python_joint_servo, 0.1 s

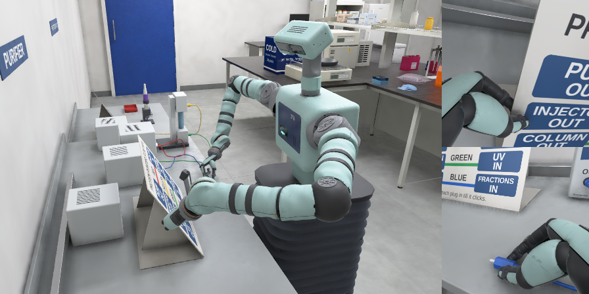R joints 40 90 -94 118 -112 -23 -120, 308 -265 861, -10 73 -68, 99 14 0, 1, tips 14 30 105, 13 50 105, 5 37 53. L joints 57 74 -61 102 -97 48 -113, 514 205 1002, -12 -82 -56, -82 -24 52, 0, tips 13 -36 104, 15 -45 106, 6 -37 53. Torso joints 297. Base. Camera 585 1053 1582, -22 -89 -39, -97 23 1
right.servo_j([0.702, 1.572, -1.648, 2.054, -1.951, -0.400, -2.086])
right.gripper.move(0.001)
right.move_thumb(0.014, 0.030, 0.105)
right.move_index(0.013, 0.050, 0.105)
right.move_middle(0.005, 0.037, 0.053)
left.servo_j([1.002, 1.287, -1.058, 1.775, -1.701, 0.841, -1.976])
left.gripper.move(0.000)
left.move_thumb(0.013, -0.036, 0.104)
left.move_index(0.015, -0.045, 0.106)
left.move_middle(0.006, -0.037, 0.053)
torso.move(0.297)
base.move(0.000, 0.000, 0.000)

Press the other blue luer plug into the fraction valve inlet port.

right.servo_j([0.731, 1.603, -1.668, 2.067, -1.994, -0.404, -2.028])
right.gripper.move(0.000)
right.move_thumb(0.014, 0.046, 0.099)
right.move_index(0.016, 0.036, 0.100)
left.servo_j([0.999, 1.293, -1.055, 1.776, -1.695, 0.841, -1.983])
left.move_thumb(0.015, -0.050, 0.098)
left.move_index(0.017, -0.030, 0.099)
left.move_middle(0.006, -0.038, 0.053)
